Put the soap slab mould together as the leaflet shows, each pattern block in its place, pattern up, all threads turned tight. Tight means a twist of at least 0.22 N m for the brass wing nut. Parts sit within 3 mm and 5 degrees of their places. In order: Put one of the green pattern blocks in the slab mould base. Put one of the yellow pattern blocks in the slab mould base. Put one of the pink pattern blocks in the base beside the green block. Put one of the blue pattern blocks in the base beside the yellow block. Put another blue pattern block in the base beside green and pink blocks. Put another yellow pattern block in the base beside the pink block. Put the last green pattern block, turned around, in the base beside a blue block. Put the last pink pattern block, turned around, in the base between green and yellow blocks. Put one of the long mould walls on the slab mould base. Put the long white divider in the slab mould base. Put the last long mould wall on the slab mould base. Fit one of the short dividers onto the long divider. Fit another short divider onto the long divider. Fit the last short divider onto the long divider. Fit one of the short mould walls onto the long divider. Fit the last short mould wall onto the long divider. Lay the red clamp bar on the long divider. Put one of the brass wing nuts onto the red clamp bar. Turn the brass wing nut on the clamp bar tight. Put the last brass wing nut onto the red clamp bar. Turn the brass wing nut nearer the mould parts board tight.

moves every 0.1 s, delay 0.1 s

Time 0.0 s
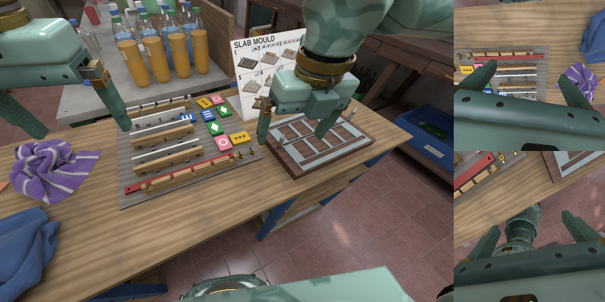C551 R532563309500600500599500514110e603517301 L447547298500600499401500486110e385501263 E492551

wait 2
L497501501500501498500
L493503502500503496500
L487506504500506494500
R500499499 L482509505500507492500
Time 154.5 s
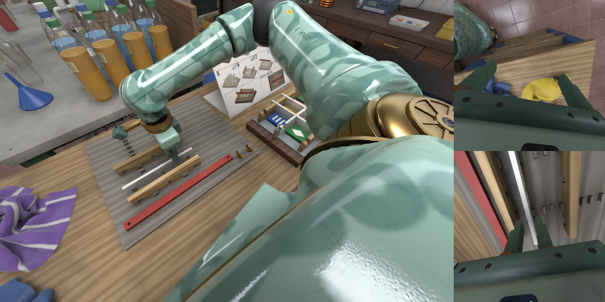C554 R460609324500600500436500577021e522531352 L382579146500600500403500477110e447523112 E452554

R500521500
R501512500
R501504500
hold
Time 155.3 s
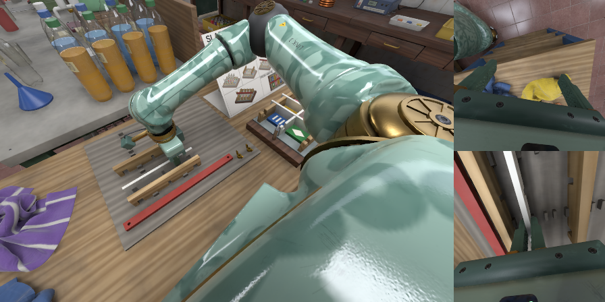C554 R460615324500600500436500577007e522535353 L382579146500600500403500477110e447523112 E452554

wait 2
R501488500
R502475500
R507462502500503500500
R514453506500505500500
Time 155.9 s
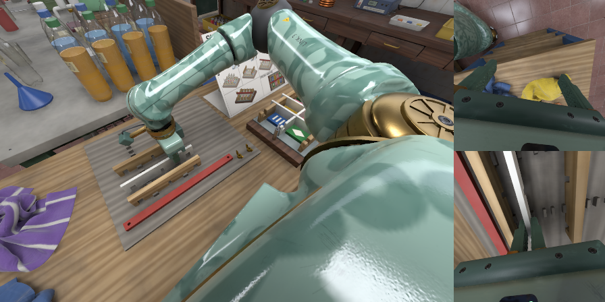C554 R461608324500600500437499577007e525529353 L382579146500600500403500477110e447523112 E452554

R526451511500508500500
R536455515500512499500
R545469517500515499500
R550483520500517499500
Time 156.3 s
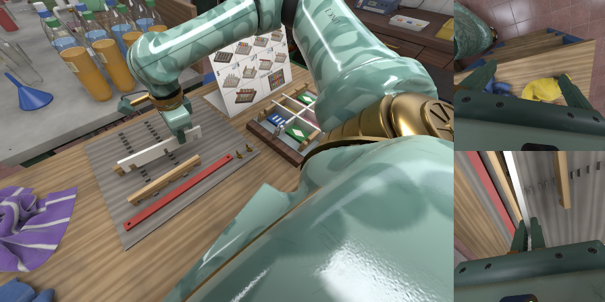C554 R473588330499600501449499586007e543520353 L382579146500600500403500477110e447523112 E452554

R556493523500519499500
R560497526500520499500
R562499526500521499500
R562500526500521499500
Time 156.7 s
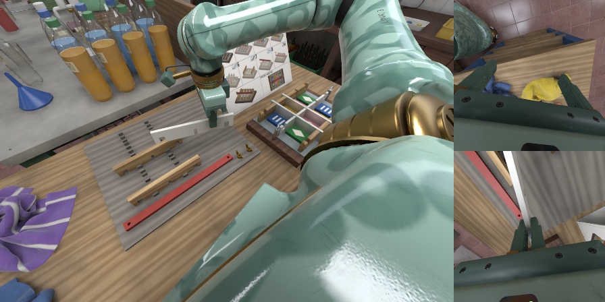C554 R497585340499600501474499597007e572526349 L382579146500600500403500477110e447523112 E452554

R562500525500521499500
R563500524500521499500
R564500523500521499500
R564501521500521499500e537538460
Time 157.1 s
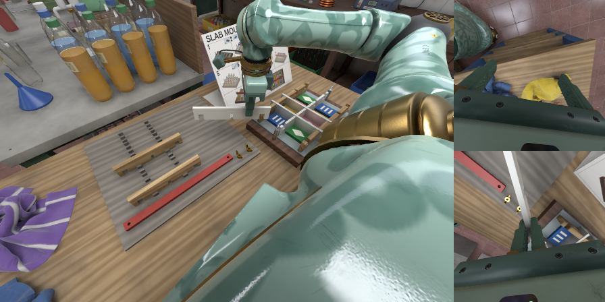C554 R523585350499600500505500600007e596542334 L382579146500600500403500477110e447523112 E452554

R564501521500521498500e529532462
R564500521500521498500e526519463
R564500522500521499500e522507466
R564500523500521499500e518499471
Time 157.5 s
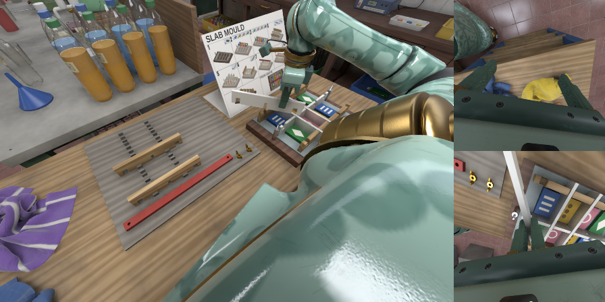C554 R549586359499600500535500594007e608552318 L382579146500600500403500477110e447523112 E452554

R563500523500521499500e514495477
R563501523501520499500e511497480
R559504522501519499500e506501487
R554509520500518498500e502506493
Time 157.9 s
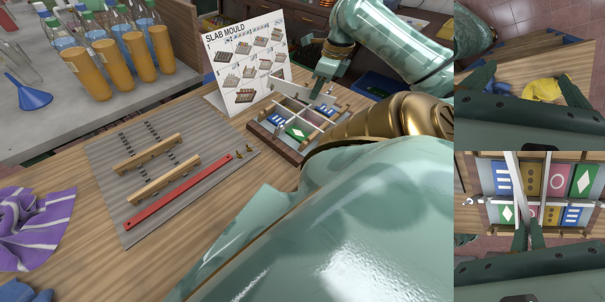C554 R576586369499600500561501579007e612551309 L382579146500600500403500477110e447523112 E452554

R542514515500514498500
R529516510501509499500
R516513506501505499500
R508509502
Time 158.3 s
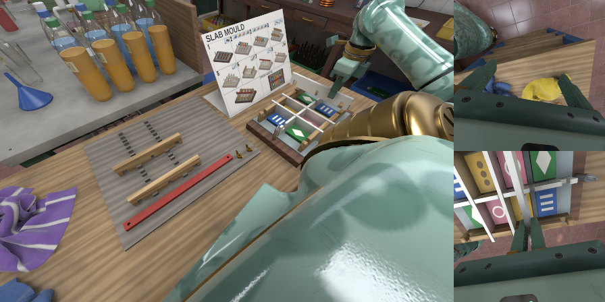C554 R591592375500600500574500567007e612555308 L382579146500600500403500477110e447523112 E452554

R503506501500501500500
hold
R501501500
hold
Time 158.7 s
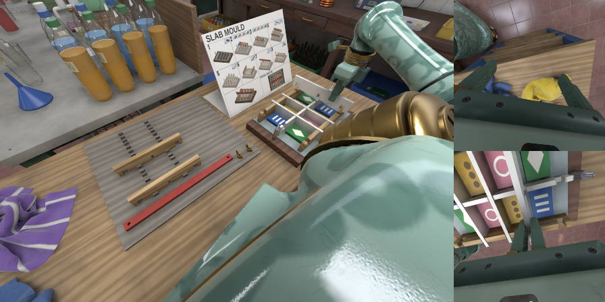C554 R592594376500600500575500566007e612555308 L382579146500600500403500477110e447523112 E452554

hold
hold
R500506500
R500513500e498510498
R500516500501501500500e497513498
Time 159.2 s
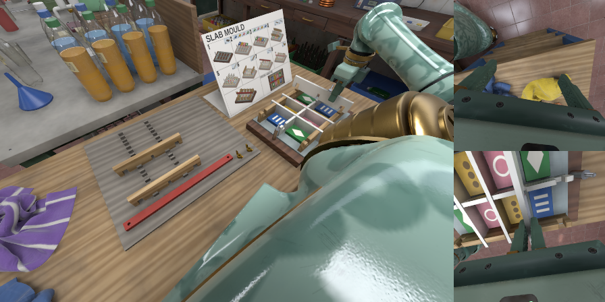C554 R592596376500600500575500566007e612557308 L382579146500600500403500477110e447523112 E452554

R500516500
R500515499
R500515499
R500515500
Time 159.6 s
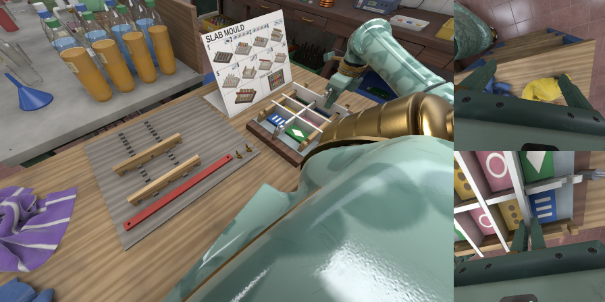C554 R592604376500600501576499565007e611562307 L382579146500600500403500477110e446523112 E452554

R500514500500500500500e497510498
R500508499
hold
hold
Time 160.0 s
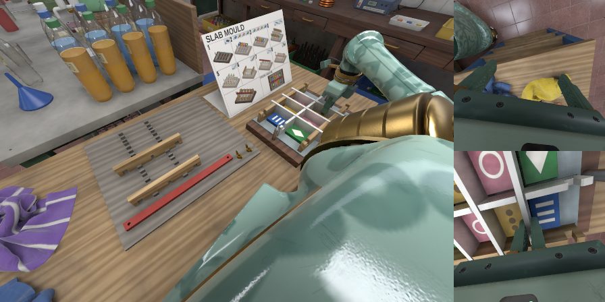C554 R592608376500600501575499566007e610565306 L382579146500600500403500477110e446523112 E452554

R500500500499500500511
hold
hold
hold
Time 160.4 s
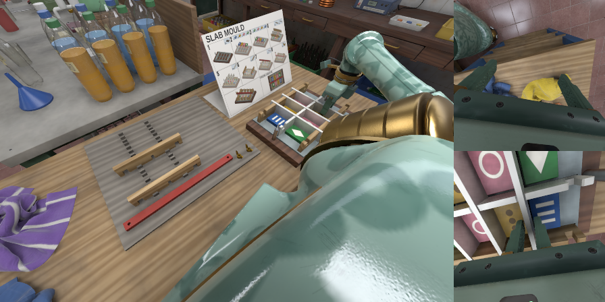C554 R592608376500600501575500566018e610564307 L382579146500600500403500477110e447523112 E452554

hold
hold
R500488500
R498476499
